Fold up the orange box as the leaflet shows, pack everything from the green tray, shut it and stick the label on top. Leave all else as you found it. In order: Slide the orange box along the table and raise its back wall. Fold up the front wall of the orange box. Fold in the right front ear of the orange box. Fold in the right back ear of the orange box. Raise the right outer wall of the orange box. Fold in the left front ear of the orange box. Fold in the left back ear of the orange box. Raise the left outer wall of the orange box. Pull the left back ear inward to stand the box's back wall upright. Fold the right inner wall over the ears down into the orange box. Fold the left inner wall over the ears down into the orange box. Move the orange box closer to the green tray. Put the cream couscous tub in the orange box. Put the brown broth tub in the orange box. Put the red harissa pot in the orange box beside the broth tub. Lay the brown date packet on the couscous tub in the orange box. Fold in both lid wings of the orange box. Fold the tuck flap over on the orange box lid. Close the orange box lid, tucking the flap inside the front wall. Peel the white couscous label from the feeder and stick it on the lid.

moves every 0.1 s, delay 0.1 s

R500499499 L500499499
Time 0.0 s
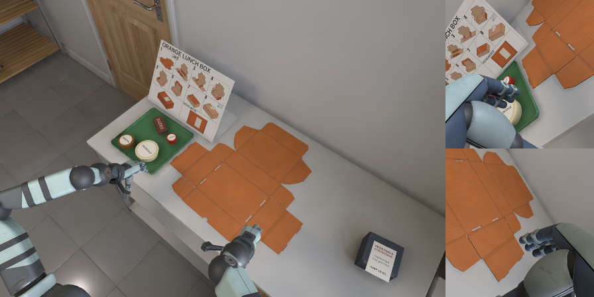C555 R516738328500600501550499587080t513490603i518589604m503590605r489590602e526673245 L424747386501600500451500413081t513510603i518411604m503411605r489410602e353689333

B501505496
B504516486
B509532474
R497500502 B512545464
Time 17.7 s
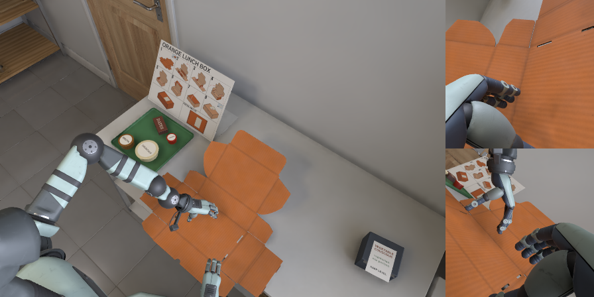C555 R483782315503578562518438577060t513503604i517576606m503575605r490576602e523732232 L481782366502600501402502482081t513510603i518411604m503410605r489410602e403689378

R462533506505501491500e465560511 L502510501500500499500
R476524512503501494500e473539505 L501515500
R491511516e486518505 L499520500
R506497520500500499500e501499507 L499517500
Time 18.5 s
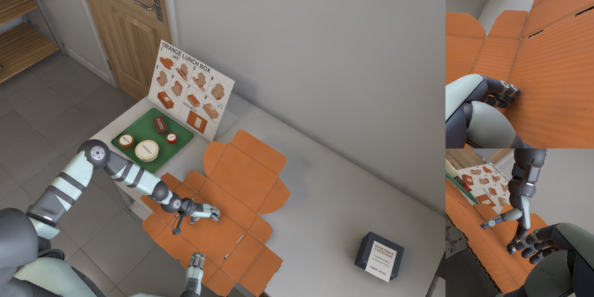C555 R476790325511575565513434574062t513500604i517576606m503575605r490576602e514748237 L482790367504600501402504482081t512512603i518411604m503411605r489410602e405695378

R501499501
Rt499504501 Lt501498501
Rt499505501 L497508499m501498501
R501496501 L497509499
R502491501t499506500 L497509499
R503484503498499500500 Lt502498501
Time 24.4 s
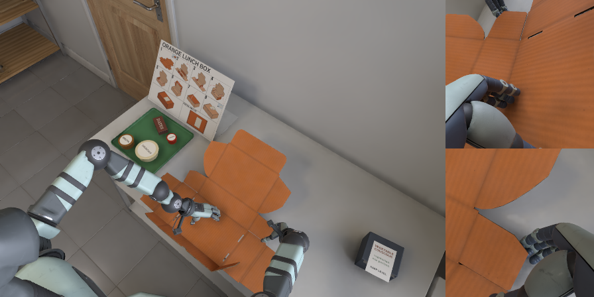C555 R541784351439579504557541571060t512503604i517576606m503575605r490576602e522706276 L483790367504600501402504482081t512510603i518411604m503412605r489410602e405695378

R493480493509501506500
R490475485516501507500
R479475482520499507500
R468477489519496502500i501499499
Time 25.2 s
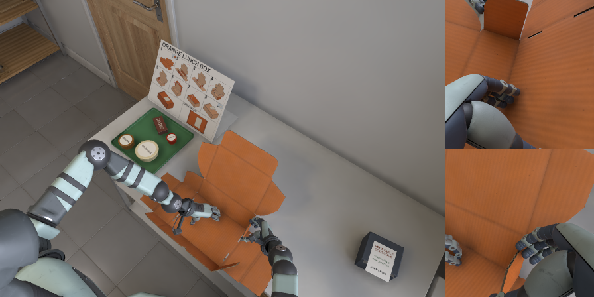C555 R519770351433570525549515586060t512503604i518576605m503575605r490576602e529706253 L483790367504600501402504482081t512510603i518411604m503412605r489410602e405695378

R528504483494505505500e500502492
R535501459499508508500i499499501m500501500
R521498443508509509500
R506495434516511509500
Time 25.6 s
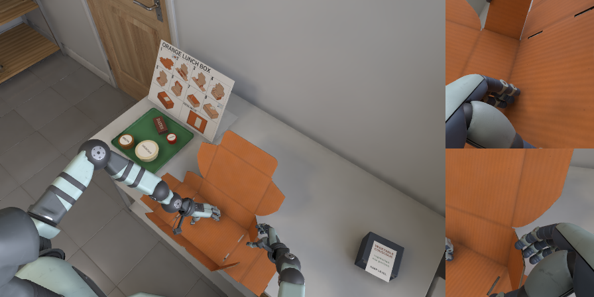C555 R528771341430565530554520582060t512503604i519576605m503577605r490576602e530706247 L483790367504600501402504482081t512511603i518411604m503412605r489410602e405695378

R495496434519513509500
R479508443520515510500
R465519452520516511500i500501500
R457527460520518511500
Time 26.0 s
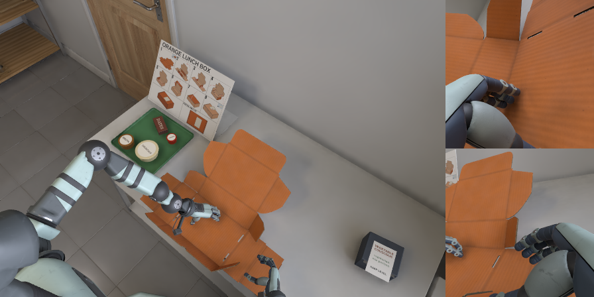C555 R521772314433541562569505572060t512503604i518575606m503576605r490576602e522712211 L483790367504600501402504482081t512510603i518411604m502412605r489410602e405696378

R454530465519519511500
R454535468517518511500
R456539473516517510500e487562519
R465545489511511506500
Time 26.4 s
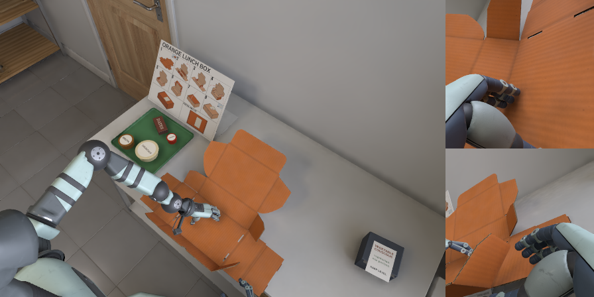C555 R506783302446517582583501555060t512503604i518576606m503576605r490576602e520722211 L483790367504600501402504482081t512510603i518411604m503412605r489410602e405696378

R478549507505505503500
R490535513
R495516507
hold
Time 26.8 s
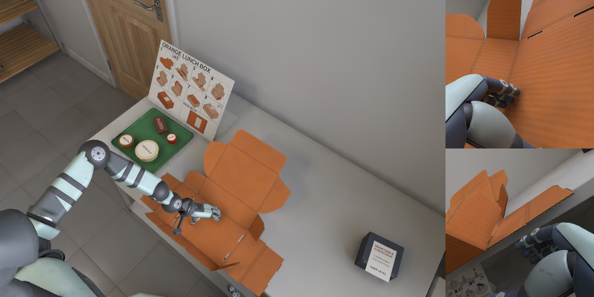C555 R498799303451508587587500549060t512503604i518576606m503576605r490576602e513744221 L483790367504600501402504482081t512511603i518411604m503412605r489410602e406696378

hold
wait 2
R500500501
R501500501
hold
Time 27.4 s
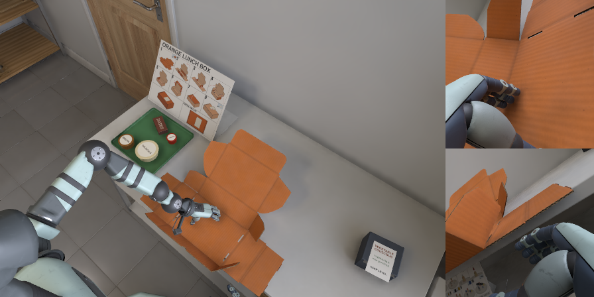C555 R498799303451509587587500549060t512503604i518576606m503576605r490576602e512745222 L483790367504600501402504482081t512511603i518411604m503412605r489410602e406696378

hold
hold
R507499511
R515498521
R516496521
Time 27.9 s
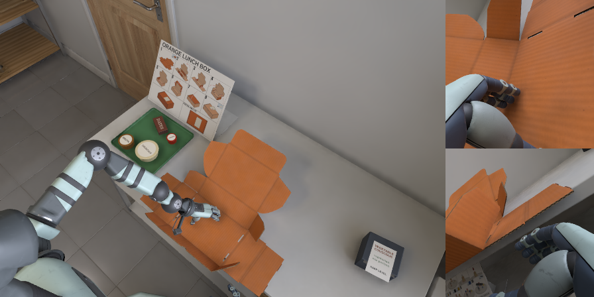C555 R500799306451508587587500549060t512503604i518576606m503576605r490576602e513745224 L483790367504600501402504482081t512510603i518411604m503412605r489410602e406696378

R512494514499500500500
R507487507497499500500
R504478503494497501500
R503471506490494502500
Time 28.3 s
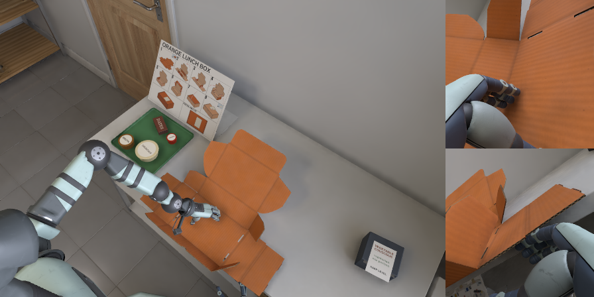C555 R505795311450511586587502550060t512503604i518576606m503576605r490576602e518738223 L483790367504600501402504482081t512511603i518411604m503412605r489410602e406696378

R501467512486491504500
R499465518482488508500e513450482
R495465521478485511500i501501499e508455485
R491469525475482507500i502501499
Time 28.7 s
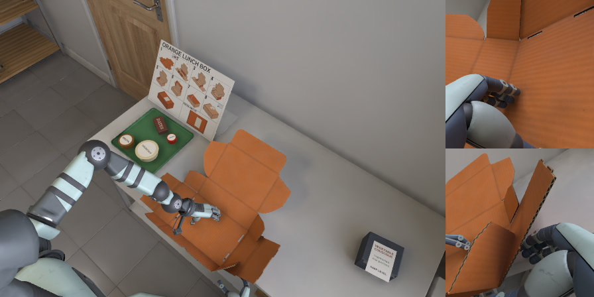C555 R505785315440522577580518557060t512503604i516575606m503576605r490576602e522723218 L483790367504600501402504482081t512511603i518411604m502412605r489410602e405696378

R487475528473480501500
R486484530473479495500
R486491530474479491500
R486498529476479489500i502500501
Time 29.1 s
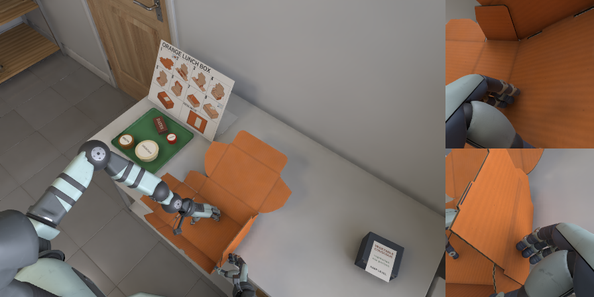C555 R501775324423542548563544563060t512503604i517576604m503576605r490576602e527710224 L483790367504600501402504482081t512511603i518411604m502412605r489410602e405696378

R487502528479480490500
R490503520487486494500
R494502509i503505500
R500499494506505503500i503506500
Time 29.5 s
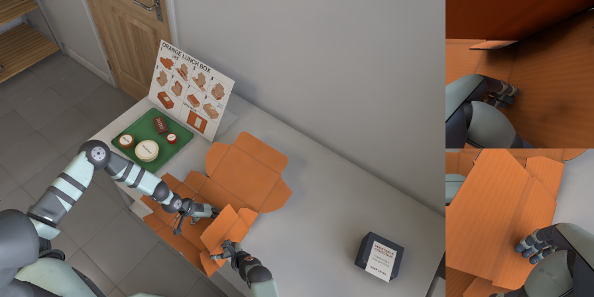C555 R497775333422561513554555564058t512503604i517571605m503576605r490576602e530702248 L483790367504600501402504482081t512511603i518411604m503412605r489410602e405696378

R504497483516514508500i503507500
R509500476522519510500i502506500
R512504473524521511500i500504500
R512510474524520509500i499501500
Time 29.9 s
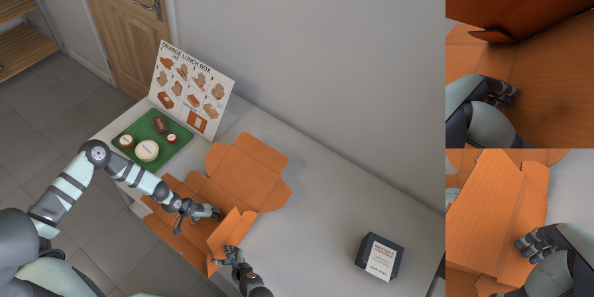C555 R499774328421551535560548564061t512503604i520578605m503576605r490576602e529707231 L483790367504600501402504482081t512510603i518411604m503412605r489410602e405696378

R511514476523518506500
R509517480521515501500i499498500
R506517484517512497500i499497500
R502512491510507496500i499497500
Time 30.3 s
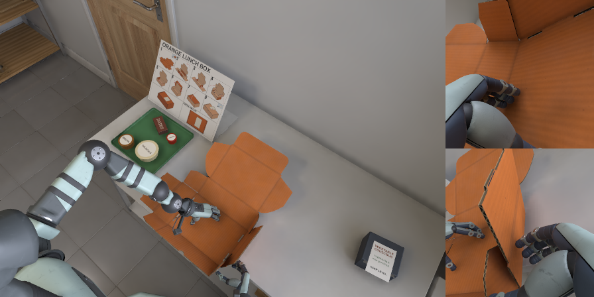C555 R504778318431528567572532561061t512503604i519579605m503576605r490576602e524715216 L483790367504600501402504482081t512510603i518411604m503412605r489410602e405696378

R500505497504503498500i499498500
hold
hold
R524490490498495496500t500499500r500501500
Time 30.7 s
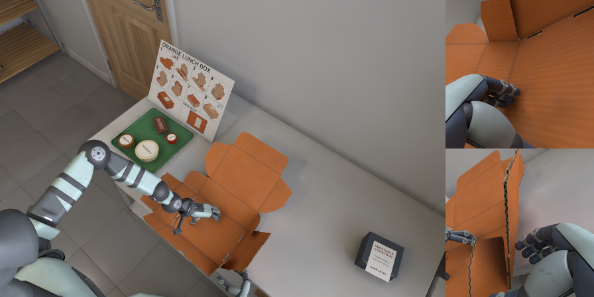C555 R505781316436524573577524559060t512503604i518576605m503576605r490576602e523719216 L483790367504600501402504482081t512510603i518411604m503412605r489410602e405696378

R547481479497489491500t500495500i500504500m500504500r500505500
R555473478495485487500t500492500i500507500m500508500r500508500
R548469484494483484500t500490500i500509500m500510500r500510500
R537460497493481478500t500490499i500508499m500510500r500510500
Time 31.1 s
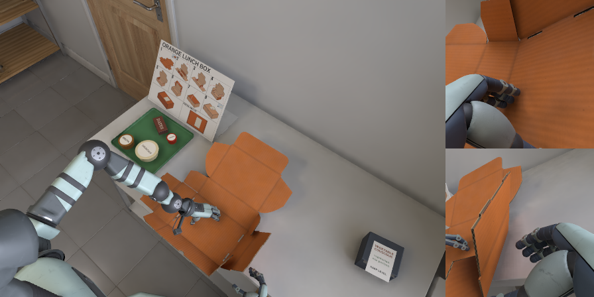C555 R520775309431534563571518568068t512499604i518580605m503580605r490580603e521711209 L483790367504600501402504482081t512510603i518411604m502412605r489410602e406696378

R526453508492478473500i500506499
R517448515491477469500
R510450519490477468500e514484527
R499458525491478469500e514482535
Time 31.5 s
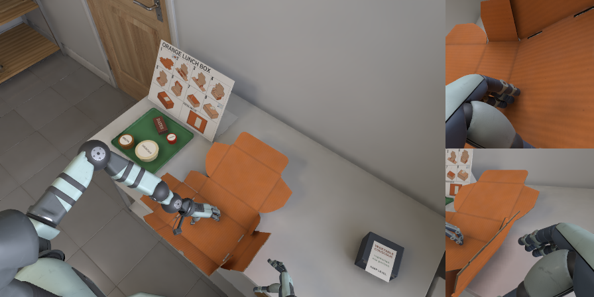C555 R533757310433565537552504585080t512490603i518587605m503589605r489590603e523703211 L483790367504600501402504482081t512511603i518411604m502412605r489410602e405696378

R486471531493480472500
R470485540495484475500 L495503499
R457497547496486477500 L493497500500500501500
R451502549497487478500 L483495506500497500500
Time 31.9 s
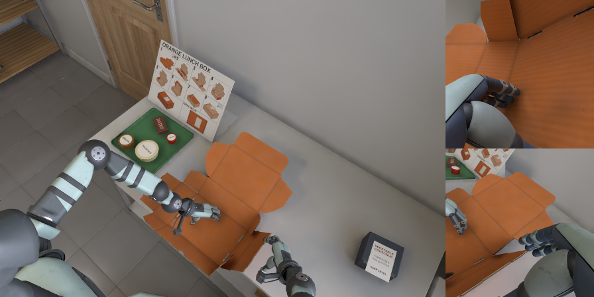C555 R529745322459590513526497597080t512489603i518588605m503589605r489590603e528695226 L482789367503600501402504482081t512510604i518411604m503411605r489410602e405695378

R449503549498488479500 L472494512500494500500t500498501i500501501
R450508546498489480500e497489564 L466494514500493500500t500501500i500499500m500499500e471496510
R454516542499490483500 L467496513500494500500
R463530534499493488500 L480498508500496500500
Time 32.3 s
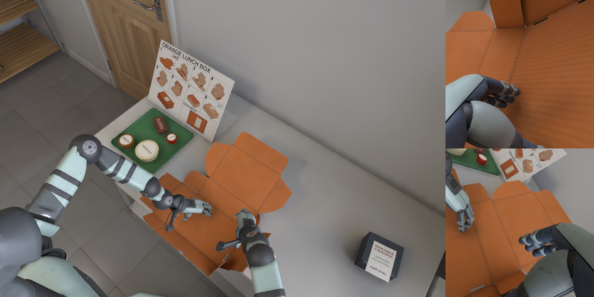C555 R510747343487599504506497600080t512489603i518588605m503589605r489590603e529688250 L473788371503600501403503475081t513509604i518412605m503411605r489410602e397693381

R471542527500495492500 L493499503
R478554519 Lt500501500
R483560514e493535528
R486558510e494538520
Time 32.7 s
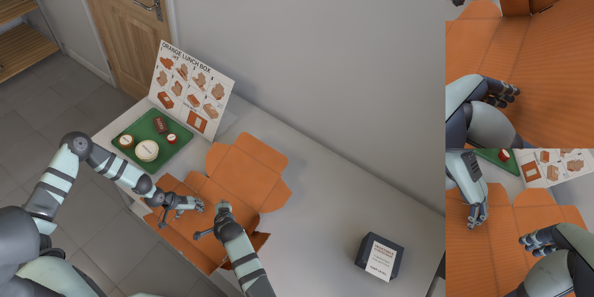C555 R497763356500600502498498600080t512489603i518588605m503590605r489590603e525693270 L468787373503600501404503472081t513510603i518411604m503410605r489410602e392692382

R489550507e493535515
R493538504
R496529501
R499522500
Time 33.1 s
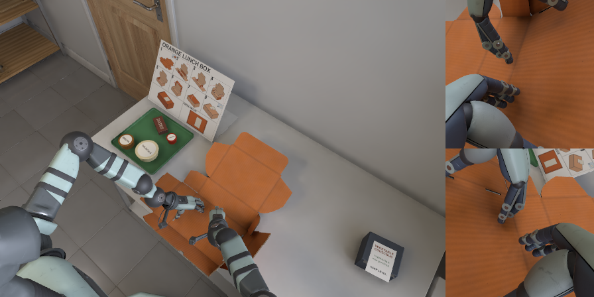C555 R493785359500600502498498600080t512489603i518588605m503590605r489590603e522707276 L468787373502600502404503472081t513511603i518411604m503410605r489410602e392692382

R499519499
R500511499
hold
R500507498t501502501
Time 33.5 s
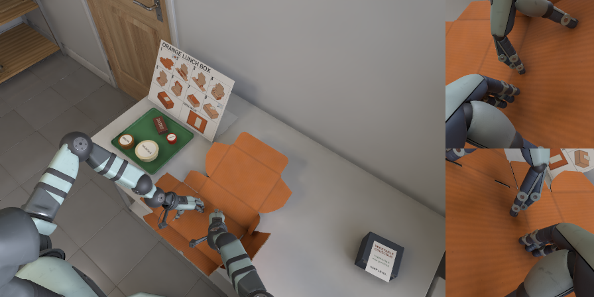C555 R493791360500600504498496600080t512488603i518588605m503589605r489590603e521711277 L468787373503600502404503472081t513511603i518411604m503410605r489410602e392692382

hold
Rm501502501 L501497500500501499500t500497501i500502501m500502500r500502500
R500508497t502504502 L504481499501503494500t500493501i500505501m500505500r500505500
R500509497499500500500m501503501 L503466501503504488500t500490501i500508501m500509500r500508500
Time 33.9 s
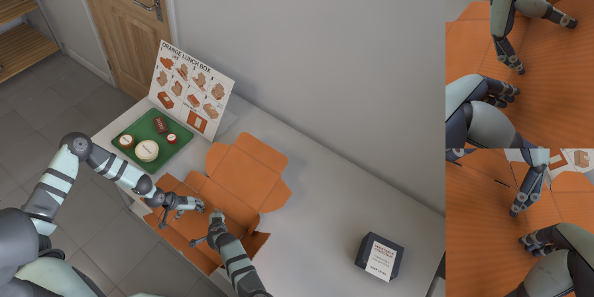C555 R493791360500600504498496600080t512487602i518588605m503588605r489590603e521711277 L468787373503600502404503472081t513510603i518411604m503411605r489410602e392692382

R500510497 L482469509504501485500t500494500i500510500m500510500r500510500
Rt501505502 L456482518504497486500t500495500i500505500m500505500r500505500
Rm500504500 L440490524504494486500t500496500i500505500m500505500r500505500e413519499
L437493524504493486500t500494501m500502500r500504500e409526488
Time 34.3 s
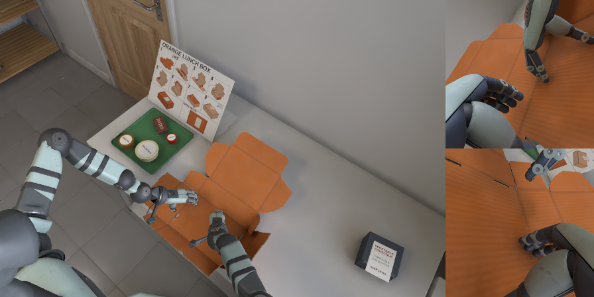C555 R493791360500600504498496600080t513487602i518588605m504588605r489590603e521711277 L461776377521597507406522474067t513501604i517422605m503421605r490420602e374690384

Rt501506502m500505500 L439497518504494487500t501480500i500511501m500506500r500503500
Rm500505500 L446502508504496488500t500499500i500501500m500502500
Rt502507502 L457513489503497489500t500491499i500506500m500504500
Rm500506500 L468523472503499490500t499509499i500496499m500499500
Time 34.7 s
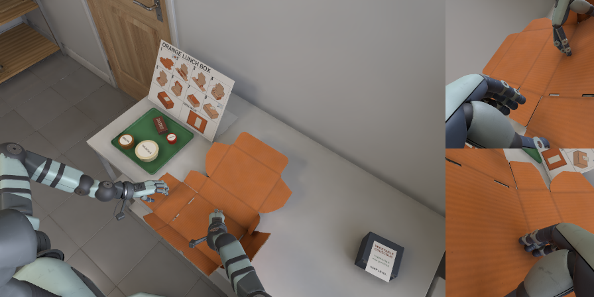C555 R493791360501600504498496600080t512487602i518588605m503588605r489590603e521711277 L437774384539591515415542469049t513488605i517429606m503425605r490424602e339700376

L481523465503500493500
Rt502508503 L494516468503499495500
Rt503509503 L514505473i500498500
L530494480500500498500
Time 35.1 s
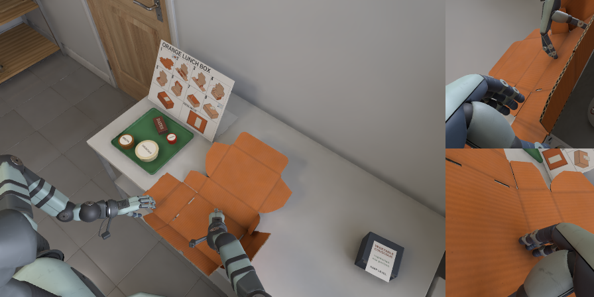C555 R493791360501600504498496600080t512487602i518588605m503592605r489590603e521711278 L427782372548585519420552469058t512496604i517425605m503424605r490424602e337711375

Rt503510503m500501500 L532481498500500499500
Rm500500501 L526473515
Rt502511503m500499500 L524473518
L527476511
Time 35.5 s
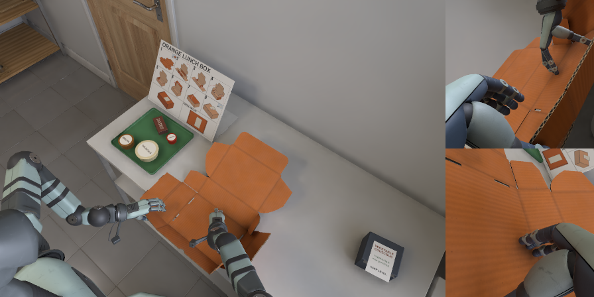C555 R493791360500600504498496600080t513487603i518588605m504593605r489590603e521711278 L439776370549585519421553469061t512498604i517424605m503424605r490424602e346710379

Rm500498500 L531481500
Rt503512504m500497501 L532486491t501497501e529497509
L530492483
Rt503513504m500496502 L522497481t502496501
